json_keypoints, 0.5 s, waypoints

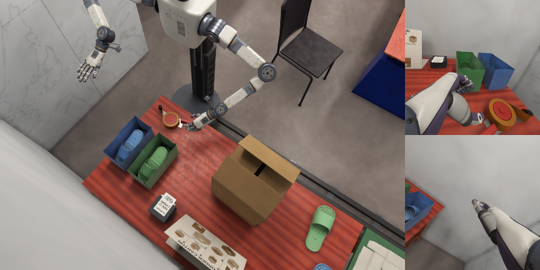R 576 -224 406, 31 1 -95, 95 1 31, 29, tips 56 104 74, 27 143 97, 5 153 102, -18 145 97, -40 123 85. L 430 283 171, 15 -71 -68, -99 -8 -13, 62, tips 15 -8 124, 21 -85 125, 4 -85 126, -12 -86 122, -28 -88 109. Base. Camera 1000 797 1718, -32 -23 -92, -58 82 -1
{"right": {"points": [539.1, -224.8, 519.8, 552.4, -224.1, 398.0, 599.5, -223.5, 413.2], "thumb": [56.0, 103.9, 74.4], "index": [26.6, 143.4, 96.6], "middle": [4.7, 153.3, 101.9], "ring": [-17.5, 144.8, 97.4], "little": [-39.8, 122.6, 84.8]}, "left": {"points": [411.8, 368.4, 252.9, 389.4, 279.4, 165.5, 470.1, 285.9, 176.4], "thumb": [15.3, -8.3, 124.4], "index": [21.0, -85.1, 125.4], "middle": [4.5, -84.9, 125.5], "ring": [-12.3, -85.6, 122.0], "little": [-27.5, -88.1, 108.9]}, "base": [0.0, 0.0, 0.000]}

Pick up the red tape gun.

{"right": {"points": [538.9, -225.0, 519.8, 552.2, -224.3, 398.0, 599.4, -223.8, 413.3], "thumb": [56.0, 104.1, 74.5], "index": [26.6, 143.5, 96.2], "middle": [4.8, 153.3, 101.8], "ring": [-18.0, 144.5, 96.9], "little": [-39.6, 123.5, 84.3]}, "left": {"points": [371.0, 314.8, 236.8, 350.3, 224.1, 150.7, 430.0, 242.7, 150.8], "thumb": [15.3, -8.0, 124.1], "index": [21.0, -85.0, 125.5], "middle": [4.5, -85.1, 125.6], "ring": [-12.3, -85.5, 122.0], "little": [-27.5, -88.7, 109.1]}}
